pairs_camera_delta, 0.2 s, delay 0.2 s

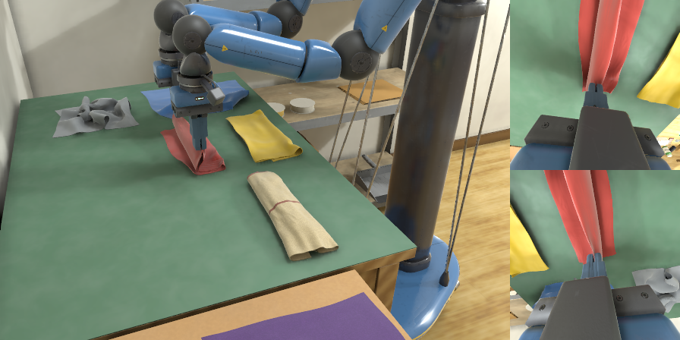R -184 -143 1148, 0 87 50, -93 18 -31, 2. L -117 -58 998, 0 87 50, 93 -18 31, 2. Base. Camera 1312, -2 -86 -50

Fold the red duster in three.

R: position x=-16 y=+17 z=+2 rotation rx=+1.0 ry=+1.4 rz=-2.5 grip=-2 | L: position x=-17 y=+17 z=+3 rotation rx=+1.0 ry=+1.3 rz=-2.3 grip=-2 | base forward=+0 left=+0 turn_left=+0.0
